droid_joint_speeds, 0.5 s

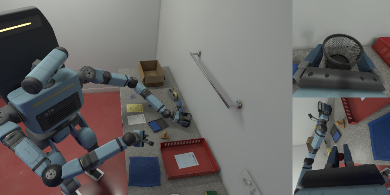R joints 73 0 -78 71 -95 48 41, 637 226 224, 10 76 -64, 42 -62 -66, 16. L joints 36 56 -52 68 -32 -33 -71, 732 690 62, 87 46 -18, 47 -88 0, 94. Torso joints 415. Camera 1023 -360 1179, -42 62 -66, 81 59 4

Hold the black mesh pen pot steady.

[0.00, 0.00, 0.00, 0.00, 0.00, 0.00, 0.00, 1.00, 0.00, 0.00, 0.00, 0.00, 0.00, 0.00, 0.00, 0.20, 0.000]
